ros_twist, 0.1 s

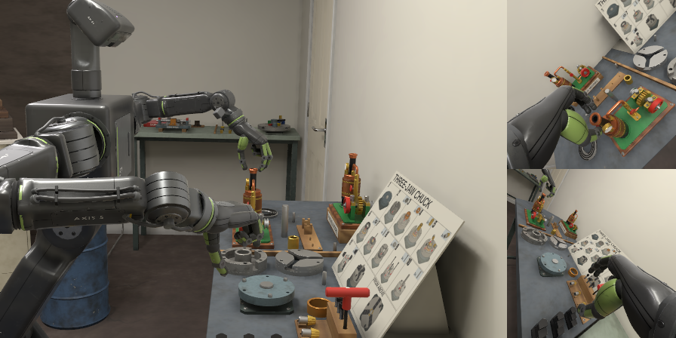R 362 -335 202, 28 30 -91, 61 68 41, 66, tips 15 6 124, 24 87 125, 7 87 125, -10 40 66, -21 39 59. L 409 409 203, 0 0 -100, -97 25 -1, 35, tips 15 -21 124, 23 -71 126, 6 -72 125, -10 -40 66, -22 -39 59. Base. Camera 354 -1243 546, 3 98 -21, 100 -3 3

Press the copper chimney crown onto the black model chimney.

right_twist: {linear: {x: 0.000, y: 0.000, z: 0.000}, angular: {x: 0.00, y: 0.00, z: 0.00}}
right_gripper: {position: 0.066}
right_thumb: {thumb_x: 0.000, thumb_y: 0.000, thumb_z: 0.000}
right_index: {index_x: 0.000, index_y: 0.000, index_z: 0.000}
right_middle: {middle_x: 0.000, middle_y: 0.000, middle_z: 0.000}
right_ring: {ring_x: 0.000, ring_y: 0.000, ring_z: 0.000}
right_little: {little_x: 0.000, little_y: 0.000, little_z: 0.000}
left_twist: {linear: {x: 0.009, y: 0.004, z: -0.024}, angular: {x: 0.00, y: 0.00, z: 0.00}}
left_gripper: {position: 0.035}
left_thumb: {thumb_x: 0.000, thumb_y: 0.000, thumb_z: 0.000}
left_index: {index_x: 0.000, index_y: 0.000, index_z: 0.000}
left_middle: {middle_x: 0.000, middle_y: 0.000, middle_z: 0.000}
left_ring: {ring_x: 0.000, ring_y: 0.000, ring_z: 0.000}
left_little: {little_x: 0.000, little_y: 0.000, little_z: 0.000}
cmd_vel: {linear: {x: 0.000, y: 0.000}, angular: {z: 0.00}}
